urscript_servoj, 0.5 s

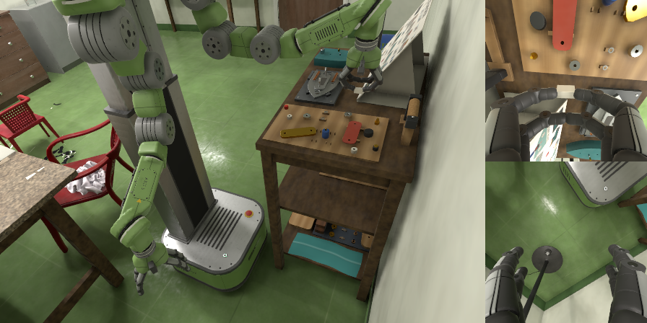R joints 68 -37 43 75 150 98 29, 176 -430 653, 0 0 -100, 60 80 0, 126, tips 18 -74 147, 18 74 147, -18 74 147, -18 -74 147. L joints 1 14 61 41 96 162 105, 575 254 967, -3 18 -98, -100 -8 2, 20, tips 18 17 131, 18 -19 131, -18 -7 126, -18 6 126. Torso joints 697. Base. Camera 692 -651 1483, -42 61 -67, 88 45 -14
servoj([1.1858, -0.6396, 0.7516, 1.3109, 2.6213, 1.7095, 0.5113]) # right
rq_move(0) # right
set_thumb([0.018, -0.074, 0.147]) # right
set_index([0.018, 0.074, 0.147]) # right
set_middle([-0.018, 0.074, 0.147]) # right
set_ring([-0.018, -0.074, 0.147]) # right
servoj([0.0227, 0.2439, 1.0644, 0.7239, 1.6699, 2.8288, 1.8330]) # left
rq_move(215) # left
set_thumb([0.018, 0.017, 0.131]) # left
set_index([0.018, -0.019, 0.131]) # left
set_middle([-0.018, -0.007, 0.126]) # left
set_ring([-0.018, 0.006, 0.126]) # left
set_torso([0.697])
set_base([0.000, 0.000, 0.0000])

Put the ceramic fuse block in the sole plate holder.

servoj([1.1845, -0.6395, 0.7515, 1.3110, 2.6207, 1.7092, 0.5128]) # right
servoj([0.2742, 0.0161, 1.4197, 0.6072, 1.6702, 2.8749, 1.5333]) # left
rq_move(245) # left
set_thumb([0.018, 0.004, 0.124]) # left
set_index([0.018, 0.001, 0.120]) # left
set_middle([-0.018, -0.001, 0.121]) # left
set_ring([-0.018, 0.000, 0.122]) # left
set_base([0.000, 0.000, -0.0001])
